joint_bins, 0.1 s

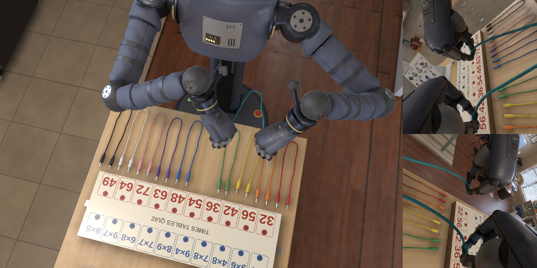R joints 72 10 -53 113 55 -98 14, 459 64 236, 23 -11 -97, 43 90 0, 0, tips 14 36 125, 16 58 126, 6 44 65, -10 42 58, -22 41 52. L joints 61 58 -33 124 86 -85 -13, 461 206 237, 23 11 -97, -41 91 0, 0, tips 13 -35 124, 16 -57 126, 7 -44 65, -10 -42 58, -21 -41 53. Torso joints 740. Base. Camera 854 120 1291, -36 -10 -93, -23 97 -1

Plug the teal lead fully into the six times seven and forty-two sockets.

129 128 128 127 129 128 128 0 128 128 128 128 128 128 128 128 128 128 128 128 128 128 128 129 128 127 128 129 128 128 0 128 128 128 128 128 128 128 128 128 128 128 128 128 128 128 120 128 128 128
